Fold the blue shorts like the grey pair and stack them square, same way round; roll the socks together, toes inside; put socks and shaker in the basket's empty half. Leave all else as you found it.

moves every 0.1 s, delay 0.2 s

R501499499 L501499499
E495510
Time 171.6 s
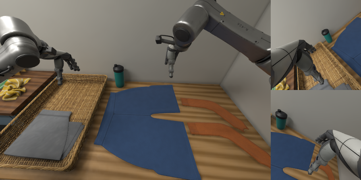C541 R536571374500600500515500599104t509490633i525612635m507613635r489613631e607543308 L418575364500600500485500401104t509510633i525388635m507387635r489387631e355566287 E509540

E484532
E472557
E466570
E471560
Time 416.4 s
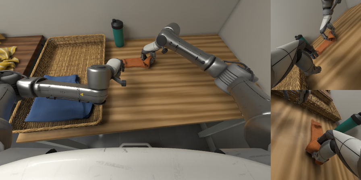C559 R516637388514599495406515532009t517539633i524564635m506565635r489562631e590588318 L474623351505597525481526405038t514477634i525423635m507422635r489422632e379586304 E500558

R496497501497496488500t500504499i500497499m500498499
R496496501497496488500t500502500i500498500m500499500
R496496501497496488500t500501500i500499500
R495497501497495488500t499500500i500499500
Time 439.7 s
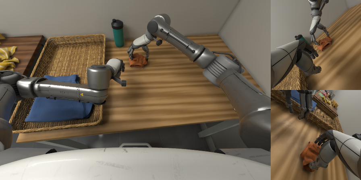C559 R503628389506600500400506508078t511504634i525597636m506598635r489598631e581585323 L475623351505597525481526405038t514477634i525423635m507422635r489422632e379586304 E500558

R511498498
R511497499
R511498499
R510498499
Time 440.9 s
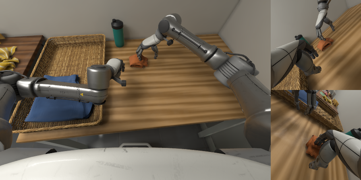C559 R515628388507600500401506508078t511504634i525597636m506598635r489598631e591584320 L474623351505597525481526405038t514477634i525423635m507422635r489422632e379586304 E500558

R507500499500500499500
R507501498
R507501498
R506500499500500499500
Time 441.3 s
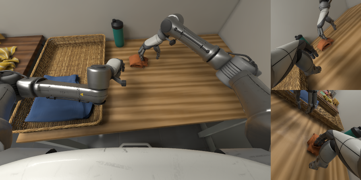C559 R518628388508600500401508508078t511504634i525597636m506598635r489598631e592584320 L475623351505597525481526405038t514477634i525423635m507422635r489422632e379586304 E500558

R504500499
R502500499
hold
hold
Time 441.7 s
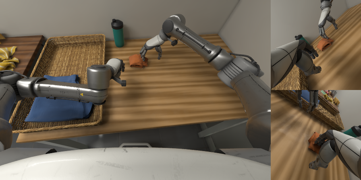C559 R521629388509600500401509508078t511504634i525597636m506598635r489598631e593584319 L474623351505597525481526405038t514477634i525423635m507422635r489422632e379586304 E500558

R502493498500501500500 L502497501499503501500t500502500i500498500m500498500r500498500
R504486497500503501500 L504495504499507501500t499505500i500494500m500495500r500494500
R506482497500504502500 L504493506498509501500t499508500i500491500m500492500r500491500e495482505
R507482496500504502500 L505493506498510501500t498510500i500489500m500490500r500489499e494480506
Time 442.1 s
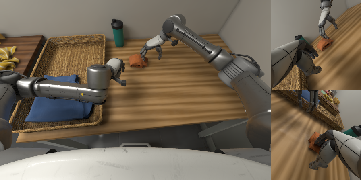C559 R521627388509600500401509509078t511504634i525597636m506598635r489598631e595583319 L475623352505597524478525406040t514477634i525422635m507421635r489421632e378584305 E500558

R509482496500504502500 L505493507498511501500t498511500i500489500m500489500r500489500
R510484495500505502500 L506493508497512501500t498512500i500489500m500489500r500489500
R513486494500506501500 L507492510497513501500t498512500i500489500m500489500r500489500
R516489493500508501500 L508493511497514501500t498511500i500489500m500489500r500489500
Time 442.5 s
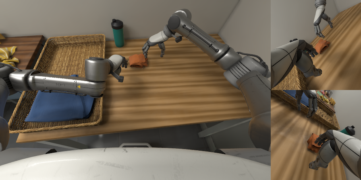C559 R524620386506600499401506515078t511504634i525597636m506598635r489598631e600581317 L477620355507598520464521409064t512489634i525408636m507409636r489408632e376575307 E500558

R520490492500509501500 L508494511496514502500t498511500i500489500m500489500r500489500
R522490491500509501500 L508495512496515502500t498511500i500491500m500489500r500490500
R525491489500509501500 L509497513497515502500t499508499i500492499m500491500r500491500
R527491489501509501500 L510499514497516503500
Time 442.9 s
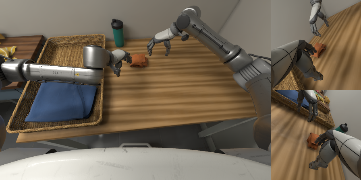C559 R531616384504600499404504527078t511504634i525597636m506598635r489598631e608581312 L481618359507599513445515418093t510504634i525394636m507395636r489394632e376566311 E500558

R529492488501509502500 L511499515497516503500
R529493487500510502500 L511498516497516503500e516472517
R529494486500510501500 L511498517498516504500e519469518
R528493487500510501500 L511498518498516504500
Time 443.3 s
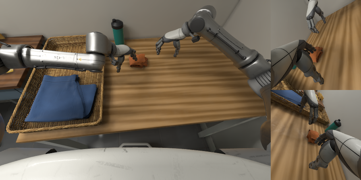C559 R543612379502600500408501539078t511504634i525597636m506598635r489598631e619581303 L485618366505600507427509432104t509510633i525388635m507388636r488386632e381556317 E500558

R526495487500510501500 L511499517497516504500
R524496487500510500500 L511499517497516504500
R522496486500510500500 L511498517498516504500
R521496486500510500500 L510498516498516504500
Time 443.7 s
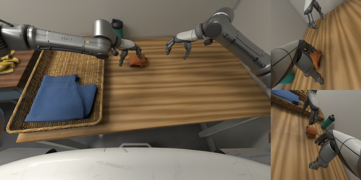C559 R554610374500600500415500553078t511504634i525597636m506598635r489598631e628579293 L489618373500600502412501452104t509510633i525388635m507388636r488386632e391543324 E500558

R520496487500510500500 L510499514498515504500
R519496487499509500500 L510501512499515503500
R517496487500509500500 L509503512500515503500
R516497487500509500500 L508505511500514503500
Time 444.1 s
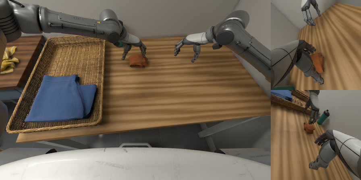C559 R563609369500600500424500565078t511504634i525597636m506598635r489598631e634578284 L493618380495600499404495473104t509510633i525388635m507388636r488386632e403539330 E500558

R515498488500509500500 L507506510500513504500
R514498488500508500500 L507507509500513503500
R512498489500507499500 L506507508500512503500e526511506
R511498490499506499500 L506506507500510503500
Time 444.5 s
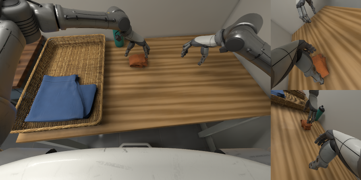C559 R571608364499600500433499574078t511504634i525597636m506598635r489598631e639576275 L497621386490600500401490493104t509510633i525388635m507388636r488386632e413544333 E500558

R510498491499506500500 L505505507501509502500
R508499492500505500500 L504505505501508502500
R504499494 L502502502500505501500
L500500500
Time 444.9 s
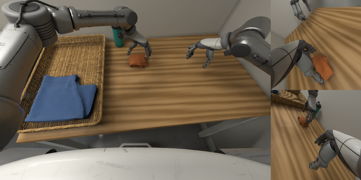C559 R576608361500600500440500580078t511504634i525597636m506598635r489598631e641575270 L499624389487599502401487508104t509510633i525388635m507388636r488386632e421548335 E500558

hold
hold
hold
hold
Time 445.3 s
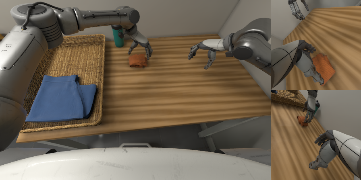C559 R576608360500600500441500581078t511504634i525597636m506598635r489598631e642574269 L500624390487599502402486511104t509510633i525388635m507388636r488386632e422548335 E500558

L498498498
hold
L498499499
hold
hold
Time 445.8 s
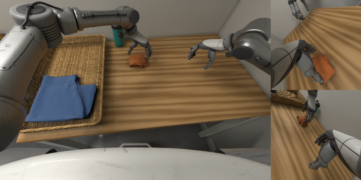C559 R576608360500600500441500581078t511504634i525597636m506598635r489598631e642574269 L500624390486599502402486511104t509510633i525388635m507388636r488386632e422548335 E500558

hold
L496501499500499499500
L493503500500498497500
R499499499 L491505500500497496500
L491506500500497495500
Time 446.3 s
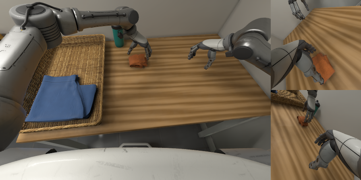C559 R576608360500600500441500581078t511504634i525597636m506598635r489598631e641574269 L498625390488599501401488510104t509510633i525388635m507388636r488386632e420549334 E500558

L494508500500497494500
L496510501500498493500
L497511500499499493500
L498512500499499493500
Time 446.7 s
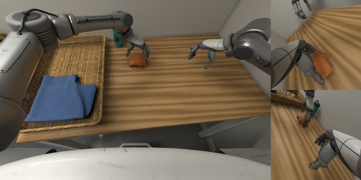C559 R576608360500600500441500581078t511504634i525597636m506598635r489598631e642574269 L497629390496600501400496506104t509510633i525388635m507388636r488386632e416554333 E500558

L499512499500500493500
L499511499500500494500e501515498
L498509499500500495500e501512498
L499507499500500495500e501510498
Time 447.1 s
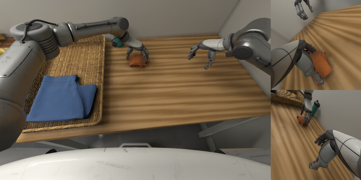C559 R576608360500600500441500581078t511504634i525597636m506598635r489598631e642574269 L497634391506600500400506506104t509510633i525388635m507388636r488386632e414561331 E500558

Le502508499
hold
hold
hold
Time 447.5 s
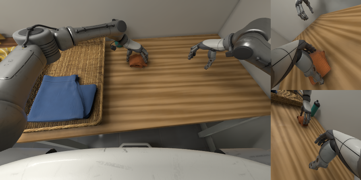C559 R576608360500600500441500581078t511504634i525597636m506598635r489598631e642574269 L497636391510599500401510506104t509510633i525388635m507388636r488386632e413563331 E500558

Lt501494501i500506501m500503500r500504500
L499498499500500499500t501491501i500510501m500507500r500507500
L499498499500500498500t502488501i500512501m500510500r500510500
Lt502489500i500511500m500511500r500511500
L498499499500500499500t502490500i500510500m500511500r500511500
L499498498500500498500t502490500i500510500m500511500r500511500
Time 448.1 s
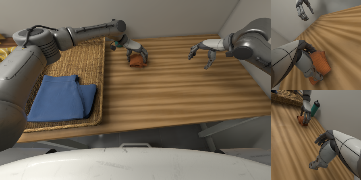C559 R576608360500600500441500581078t511504634i525597636m506598635r489598631e642574269 L497636391512599500401512506082t511497634i525401636m507398636r489397632e413563331 E500558

L499498498t502490500i500510500m500511500r500510500
L499498499500500498500t502490500i500510500m500511500r500511500
Lt502490500i500511500m500511500r500511500
L499499499500500499500t502491500i500507500m500511500r500511500
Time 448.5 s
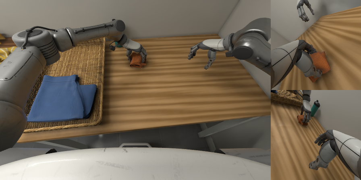C559 R576608360500600500441500581078t511504634i525597636m506598635r489598631e642574269 L497636391514599500401514506057t513486634i525413636m507412636r489410632e412564330 E500558

L499498498500500499500t501492500i500506499m500506499r500505500
L499498498500500498500t500498500i500504500m500505500r500505500
L499498499t500497500i500503500
L499498499500500498500t500496499i500503499m500503499r500506499
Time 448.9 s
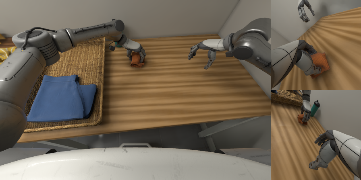C559 R576608360500600500441500581078t511504634i525597636m506598635r489598631e642574269 L497635390516599499401516506039t514477634i525422635m507421635r489420632e411565330 E500558

Lt501488498i500507499m500505499r500507500
L499499499500500499500t501484497i499510498m500506499r500507500
L499499499500500499500t501488498i499507499
L499498499500500498500t500495499i500504499r500504500
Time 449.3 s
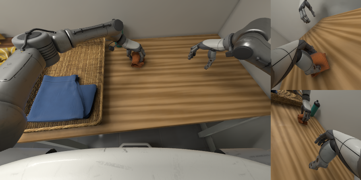C559 R576608360500600500441500581078t511504634i525597636m506598635r489598631e642574269 L497635391518598499402518506024t516468633i524428635m507427635r489428632e411566330 E500558

Lt499500500i500502500m500502500r500504500
L498498498499500498500t499502500r500504500
Li500501500
L499499499500500498500t499501500r500502499
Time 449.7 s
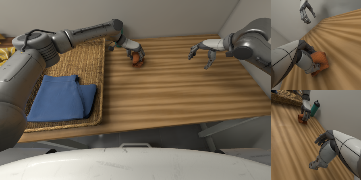C559 R576608360500600500441500581078t511504634i525597636m506598635r489598631e642574269 L497635391520598499402520506021t516467633i524430635m507429635r489432632e411567329 E500558

Lt499501500
L499498499500500499500t499501501i500500501
Li500499501r500501500
hold
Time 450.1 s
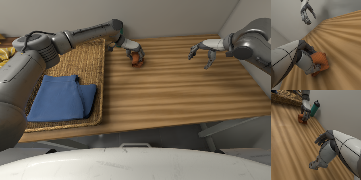C559 R576608360500600500441500581078t511504634i525597636m506598635r489598631e642574269 L497635391522598498403522506024t515470633i524430635m507430635r489434631e410567329 E500558

Li500501500r500502500
hold
Lt500497499i500502499m500502500
Lt501492499i500505499m500503500
Lt501486497i500508498m500505499
L499498498501500499500t501484496i499509498m500505499
Lt501485496i499509498m500505499r500502500
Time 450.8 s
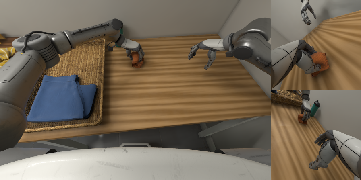C559 R576608360500600500441500581078t511504634i525597636m506598635r489598631e642574269 L497634391522598498403522506020t516468634i525432635m507431635r489435631e410567329 E500558

Lt501487496r500503500
Lt501489497
Lt500492498i499506498r500504500
Lt500494499i500504499
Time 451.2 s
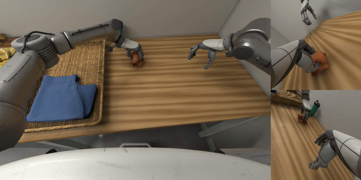C559 R576608360500600500441500581078t511504634i525597636m506598635r489598631e642574269 L497634390523597499403523506015t516465634i524434635m507433635r489437632e410567329 E500558

Lt500496499i500503499m500503499
L499495499500500501500t500497499
L499489499500500502500i500502500m500502500
L499483499500500504500t500497500
L498480499500500505500t500497500m500501500
L497479499500500507500r500502499e504477506
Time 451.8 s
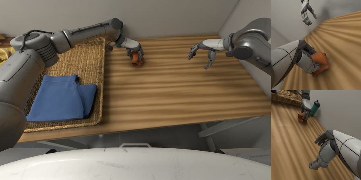C559 R576608360500600500441500581078t511504634i525597636m506598635r489598631e642574269 L497632391521598499402521506017t516468634i525434636m507434635r489438632e409564329 E500558

L496479500500499508500m500502499
L496479500500499509500r500502499
L495480499501500509500
L494481499501500508500
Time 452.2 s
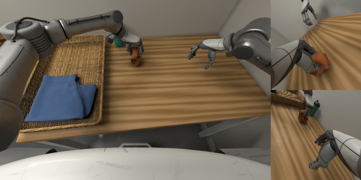C559 R576608360500600500441500581078t511504634i525597636m506598635r489598631e642574269 L495623391510599499401510505018t515469635i525434636m507434635r489439632e410554331 E500558

L493484500500499508500
L493486500500499507500
L494489499501500506500
L496493499501500504500
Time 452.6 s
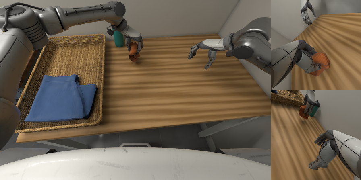C559 R576608360500600500441500581078t511504634i525597636m506598635r489598631e642574270 L492616391498600499400498504018t515469635i525434636m507435635r489439631e411546332 E500558

L498496499t501496499
hold
hold
hold
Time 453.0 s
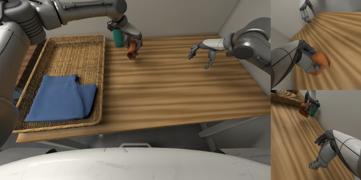C559 R576608360500600500441500581078t511504634i525597636m506598635r489598631e642574270 L491614391493600500400493504018t515469635i525434636m507435635r489439631e411544332 E500558

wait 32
L498499499
L492496499500500501500
L485492499500500503500e497493500
L481489499500500504500e495490498
